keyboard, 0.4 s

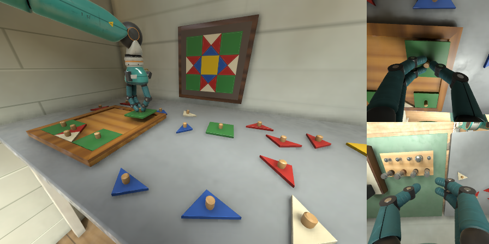R 606 -89 -86, 0 100 -1, -90 0 44, 28, tips 0 -23 145, 12 22 147, -12 22 147. L -168 145 463, -1 100 0, 90 1 -43, 4, tips 0 11 145, 12 -10 146, -12 -10 146. Base. Camera 208, 0 41 91, 100 0 0

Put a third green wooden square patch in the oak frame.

L> d3 f18 w1 x4 middle 0 0 1
